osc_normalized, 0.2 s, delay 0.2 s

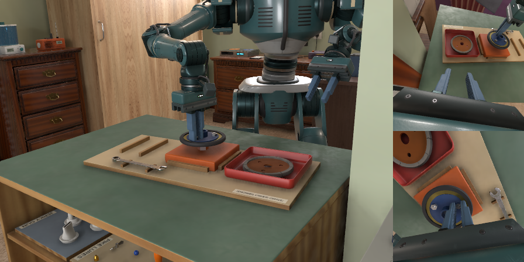R 557 -267 87, 0 1 -100, 72 -70 -1, 12. L 445 57 158, 55 -45 -70, -64 -77 -1, 36. Base. Camera 1516 -157 396, -95 -11 -30, -10 99 -4

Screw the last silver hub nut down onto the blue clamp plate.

[0.000, 0.000, 0.000, 0.006, 0.000, -0.669, 0.88, 0.000, 0.000, 0.000, 0.000, 0.000, 0.000, 0.35, 0.000, 0.000, 0.000]
